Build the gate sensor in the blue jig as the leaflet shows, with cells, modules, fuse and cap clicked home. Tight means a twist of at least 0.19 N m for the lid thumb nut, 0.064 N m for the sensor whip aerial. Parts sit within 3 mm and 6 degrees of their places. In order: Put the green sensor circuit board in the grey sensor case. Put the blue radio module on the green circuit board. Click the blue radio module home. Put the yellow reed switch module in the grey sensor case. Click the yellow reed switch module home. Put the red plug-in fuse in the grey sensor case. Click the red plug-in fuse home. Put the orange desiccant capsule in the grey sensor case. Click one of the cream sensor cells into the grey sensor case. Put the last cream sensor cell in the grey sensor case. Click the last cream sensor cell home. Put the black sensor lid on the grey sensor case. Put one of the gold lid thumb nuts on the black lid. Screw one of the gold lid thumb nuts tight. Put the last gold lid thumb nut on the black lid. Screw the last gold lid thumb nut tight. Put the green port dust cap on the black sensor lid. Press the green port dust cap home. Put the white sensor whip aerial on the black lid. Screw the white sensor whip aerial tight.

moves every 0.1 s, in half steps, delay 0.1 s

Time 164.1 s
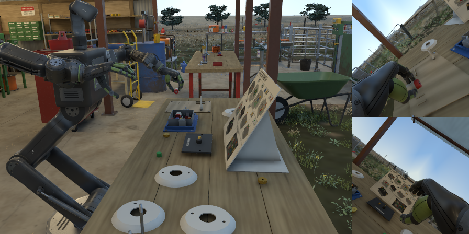C517 R455555520570571511570429511070t515505625i521589626m504589625r488590622l473591608e335518524 L500595686526597497404526511019t515473624i524439625m506440625r490457556l478458551e430547755

L518502398498500501500e613464435
L518500398e608468424
L516500399e601474412
L515500398497500500500e589476408
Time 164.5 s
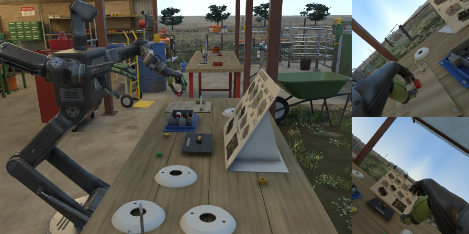C517 R455556519570571511570430511070t515505625i521589626m504589625r488590622l473591608e335518524 L504594664526597497404526511019t515473624i524439625m506440625r490457556l478458551e454540739

L516500399
L516498399
L516500399
L516500399498500501500e551496396
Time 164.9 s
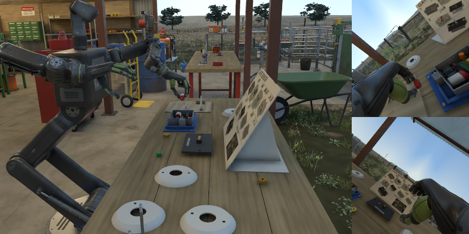C517 R455556519570571511570430510070t515505625i521589626m504589625r488590622l473591608e335518524 L508594642526597496404526511019t515473624i524439625m506440625r490457556l478458551e469537718

L517500401e540494399
L515502408e531500403
L510518426
L508534450497498500500
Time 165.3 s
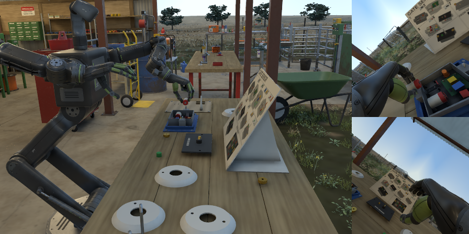C517 R455556519570571511570430510070t515505625i521589626m504589625r488590622l473591608e335518524 L511595621525597496404526511019t515473624i524439625m506440625r490457556l478458551e477538698

L505544476
L501544494
L500528503
hold
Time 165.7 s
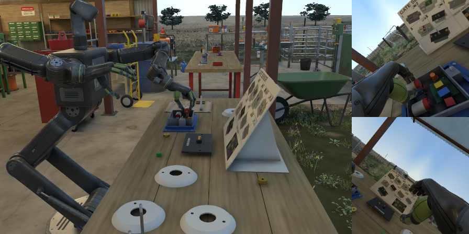C517 R455556519570571511570430510070t515505625i521589626m504589625r488590622l473591608e335518524 L512604616525597496404526509019t515473624i524439625m506440625r490457556l478458551e478543694

hold
hold
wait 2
Li498509497m500506498
hold
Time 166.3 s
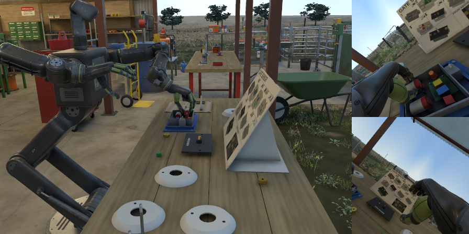C517 R455556519570571511570430510070t515505625i521589626m504589625r488590622l473591608e335518524 L512605616526597496404526509019t515473624i524439625m506440625r490457556l478458551e478544694

hold
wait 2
L500498503
L498498504
hold
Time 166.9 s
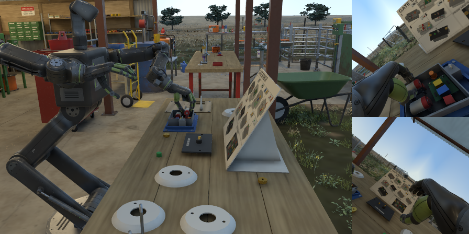C517 R455556519570571511570430510070t515505625i521589626m504589625r488590622l473591608e335518524 L512605616526597496404526509019t515473624i524439625m506439625r490457556l478458551e478544694

hold
L501498502
hold
L499506506498502501500
L497512507e499502506
L498516504497502500500e500504500
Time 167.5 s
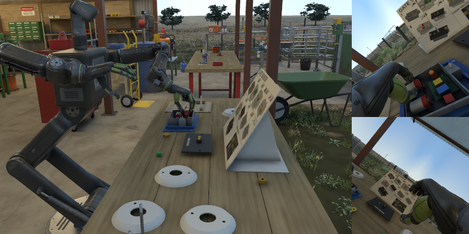C517 R455556519570571511570430510070t515505625i521589626m504589625r488590622l473591608e335518524 L512606617525597495404526510019t515473624i524439625m506439625r490457556l478458551e478544695

L500514503
L500510503
hold
hold
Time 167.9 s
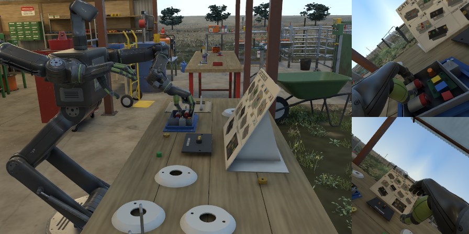C517 R455556519570571511570429510070t515505625i521589626m504589625r488590622l473591608e335518524 L512608617526596494404526510019t515473624i524439625m506439625r490457556l478458551e478545695

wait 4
L501500502500500500500
hold
hold
hold
L501498502
hold
hold
hold
Lt500489497i499506498m500505498
L501500502t500497499i500502499m500501499
Lt500501500i500499500m500499500
Lt500502500i500497500m500497500
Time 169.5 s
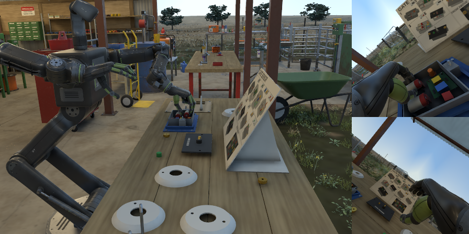C517 R455556519570571511570430510070t515505625i521589626m504589625r488590622l473591608e335518524 L512608617526596494404526510022t515475624i524438625m507438625r490457556l478458551e478545695

hold
Lt500501500
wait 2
L500490503
L498482504501500502500
L500474503t500498500i500497500m500497500r500502502l500501502
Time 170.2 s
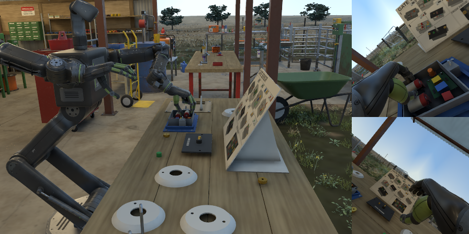C517 R455556519570571511570430510070t515505625i521589626m504589625r488590622l473591608e335518524 L512607617526596494404526510025t515476624i524436625m507437625r490457556l478458551e478545695

L500474503t500497500r500501504l500501503
L500484503t500497500r500502507l501502506
L501494502l500501503
Lr500501503
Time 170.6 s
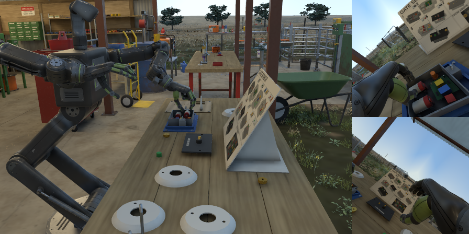C517 R455556519570571511570429510070t515505625i521589626m504589625r488590622l473591608e335518524 L512603617525597494404526510025t515474624i524434625m507434625r490459561l478460555e478543696

Lr500500502l500500502
Lr500500502
Lr500500502
Lr500500502l500500502
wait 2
L501500502502500506500t500496500i500505500m500505500l501501501
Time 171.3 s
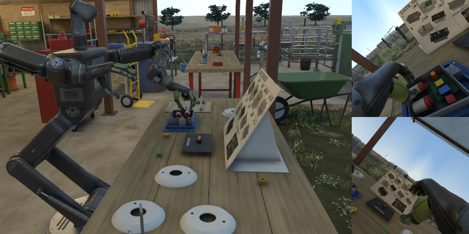C517 R455556519570571511570430510070t515505625i521589626m504589625r488590622l473591608e335518524 L512603617525597494404526510025t515473624i524434625m507434625r490459565l478460559e478543696

L501500502504500512500r500501501
L503498500503500515500t500496500i500505500
L504498502503500515500t500496500i500506500m500505500
L504500502503500515500i500505500m500505500
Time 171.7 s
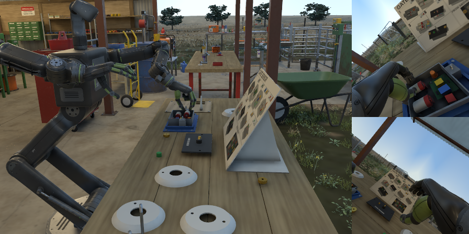C517 R455556519570571511570430510070t515505625i521589626m504589625r488590622l473591608e335518524 L512603617515599497402516511014t516469624i524439626m507439625r490460566l479461560e478542696

L502500503503500515500t499496500i500506500m500505500e499490496
L501500502503500515500t499496500i500506500m500505500
L503500500504500512500t500496500i500506500m500505500
L501502502503500508500t500496500i500505499m500505500
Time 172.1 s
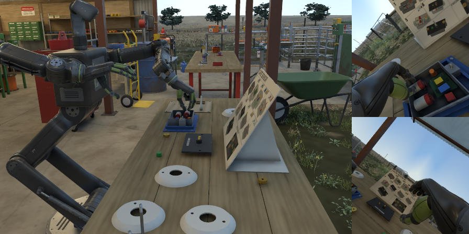C517 R455556519570571511570430510070t515505625i521589626m504589625r488590622l473591608e335518524 L512603617506600499401506511004t515465624i524446626m507445625r490460566l479461560e478540695

L500504503t500496500m500504500
L500508503t500496500
L500510503t500496500
L498512501t500499499m499501499
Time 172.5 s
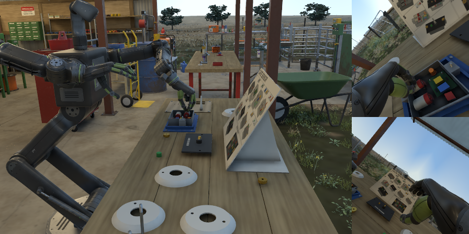C517 R455556519570571511570429510070t515505625i521589626m504589625r488590622l473591608e335518524 L512604617504600500401504511000t515460625i524449625m507450625r490460566l479461560e478541694

L497518502t501493498i499503500m499503499r500500498l500499499
L497520502t501492497i499504499m499504499r500500497l500500498
L495524504500500503500t501493498i499503499l501500497
Lt501493498m500503499r500500497l500500497
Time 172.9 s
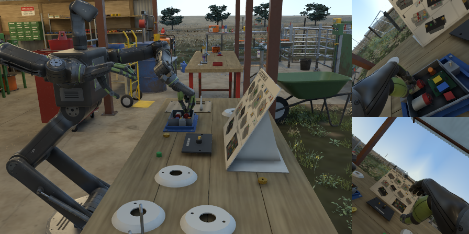C517 R455556519570571511570429510070t515505625i521589626m504589625r488590622l473591608e335518524 L512606617504600499401504511000t515459624i524451625m506451624r490460564l479461558e478542694

Lt501492497i499503499
Lt501491497m500503499r500499497l500499498
Lt501490496i499505498
Lt501489496m500504499r500499498l501499498
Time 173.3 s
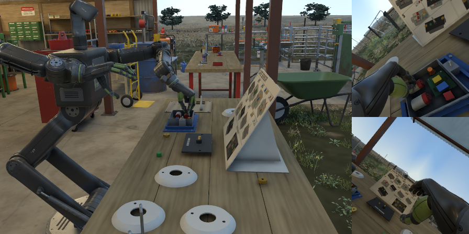C517 R455556519570571511570429510070t515505625i521589626m504589625r488590622l473591608e335518524 L512606617504600499401504511000t515458624i524450625m506451624r490460561l479460555e478543694

Lt501488496r500499498l500499498
L496506505t501489496i498505498
L496474505500500500500t500501500i501493501m500492502r499500500l500500501
L496438505499502496500t499526503i502473503m501470504r500501504l501502503e492458506
L496418505495504484500t500543501i501458501m501461502l500501503e489452515
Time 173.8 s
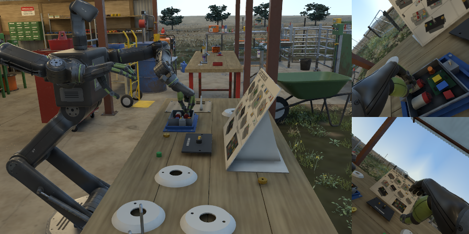C517 R455556519570571511570430510070t515505625i521589626m504589625r488590622l473591608e335518524 L512603617504600499401504511000t515458624i524447626m506448625r490459560l478459554e477539695

L492428506494508475500t500541500i500467500m500463499
L490444507492510469500i498477497m499477497r500500502l500500502
L491454509492510469500m499489498r500500502
L491460509492510469500r500500502l500500502
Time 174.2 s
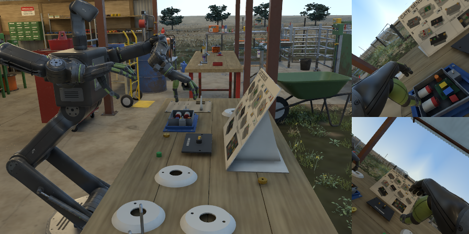C517 R455556519570571511570429510070t515505625i521589626m504589625r488590622l473591608e335518524 L511590618521598495404521516076t515500625i525409626m507407626r490460563l478460557e475534699

L493462507492510469500r500500502l500500502
L492462506492510469500e492490520
L492462506492512469500e491490519
L491462509492512469500
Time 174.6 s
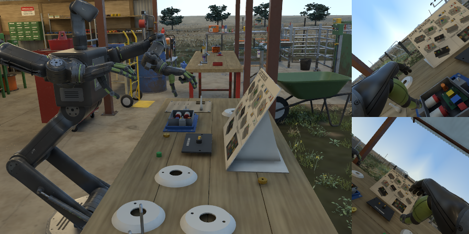C517 R455556519570571511570430510070t515505625i521589626m504589625r488590622l473591608e335518524 L510581619542590488413544521084t515503624i524404625m506404625r490460566l478461559e474532704

L493464507493510470500
L496478505494506482500
L500492503
hold
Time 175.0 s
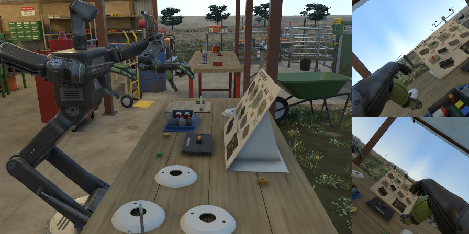C517 R455556519570571511570429510070t515505625i521589626m504589625r488590622l473591608e335518524 L509574619558579481425561525084t515503624i524404625m506403625r490460566l478461559e472532708

hold
B500497500
B500489500
L500500500 B500476500
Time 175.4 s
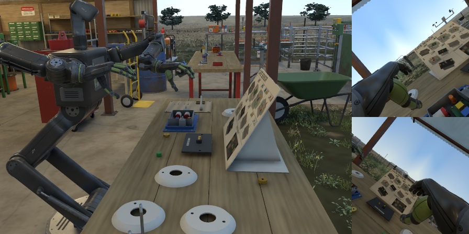C517 R455556519570571511570430511070t515505625i521589626m504589625r488590622l473591608e335518524 L509574619558579480425561525084t515503624i524404625m506403625r490460566l478461559e472532708

B500464500
B500455500
B501448500
B501445500
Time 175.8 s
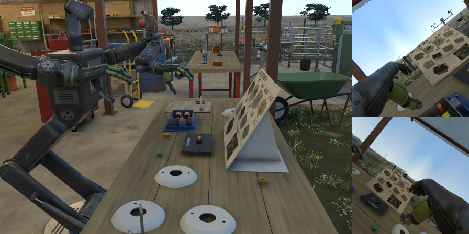C517 R453556499570571511570430510070t515505625i521589626m504589625r488590622l473591608e333518504 L507574599558579480425561525084t515503624i524404625m506403625r490460566l478461559e470532688

B500445500
B500450500
B500456500
B500464500
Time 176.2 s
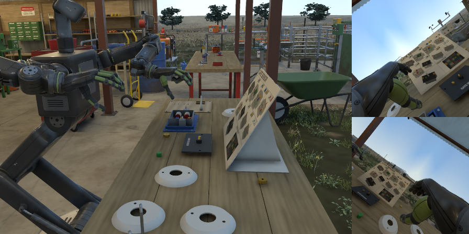C517 R451556479570571511570429510070t515505625i521589626m504589625r488590622l473591608e331518487 L505574579558579481425561525084t515503624i524404625m506403625r490460566l478461559e468532671

B500474500
B500487500
hold
hold
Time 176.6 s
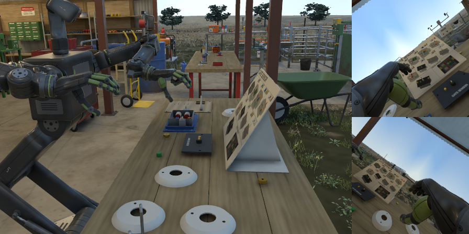C517 R450556469570571511570429510070t515505625i521589626m504589625r488590622l473591608e330518475 L504574570558579481425561525084t515503624i524404625m506403625r490460566l478461559e467532660

hold
hold
hold
hold
